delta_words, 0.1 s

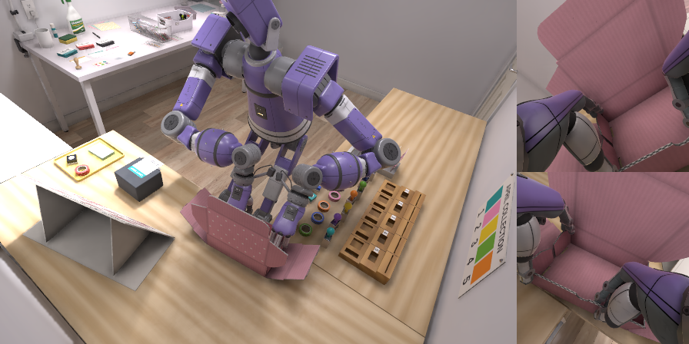R 36 791 612, 30 94 15, -49 29 -82, 0, tips 16 38 124, 27 50 125, 6 52 124, -10 43 56. L 126 769 506, -6 99 -13, 43 14 89, 96, tips 14 15 122, 24 -106 124, 6 -107 125, -10 -40 66. Base. Camera 838, 6 69 72, 100 -9 0

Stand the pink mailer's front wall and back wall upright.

R right 1 down 1 near 1 tipaway 0t501515495i495492496m500497499r500500500 L right 1 down 7 near 1 tipaway 1 close 5t501493503i500500500m500505501r500500500 B500500500
